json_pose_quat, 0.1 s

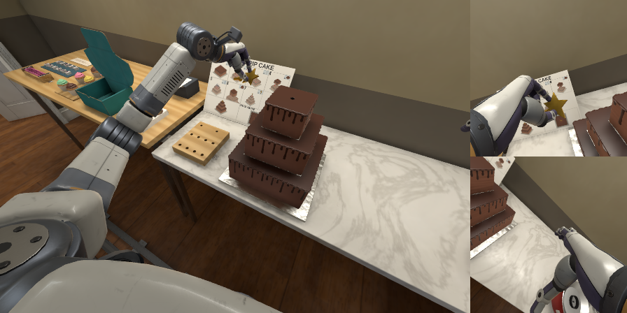R 468 -302 348, 0 0 -100, 100 0 0, 96, tips 15 -37 106, 21 130 106, 4 130 108, -12 131 105, -31 125 83. L 724 217 318, 31 -40 -86, -94 0 -33, 11, tips 14 -29 124, 15 -64 125, 7 -45 65, -10 -42 58, -22 -41 52. Base. Camera 123 29 591, 62 24 -74, 36 -93 0
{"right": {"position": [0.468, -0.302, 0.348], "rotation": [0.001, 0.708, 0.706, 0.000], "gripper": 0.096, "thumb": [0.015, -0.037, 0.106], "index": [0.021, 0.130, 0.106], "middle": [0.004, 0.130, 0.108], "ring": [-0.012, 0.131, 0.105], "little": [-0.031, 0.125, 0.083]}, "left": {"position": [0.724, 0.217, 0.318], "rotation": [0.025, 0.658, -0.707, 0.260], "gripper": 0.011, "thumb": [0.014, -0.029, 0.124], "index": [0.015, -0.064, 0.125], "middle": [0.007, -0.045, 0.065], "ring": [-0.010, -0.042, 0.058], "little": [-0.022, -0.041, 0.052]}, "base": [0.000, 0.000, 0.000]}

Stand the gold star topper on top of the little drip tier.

{"right": {"thumb": [0.015, -0.036, 0.106], "index": [0.021, 0.131, 0.107], "middle": [0.004, 0.130, 0.109], "ring": [-0.012, 0.131, 0.104]}, "left": {"position": [0.718, 0.209, 0.350], "rotation": [0.030, 0.684, -0.655, 0.320], "gripper": 0.000, "thumb": [0.015, -0.035, 0.123], "index": [0.016, -0.058, 0.124], "ring": [-0.010, -0.043, 0.058]}}
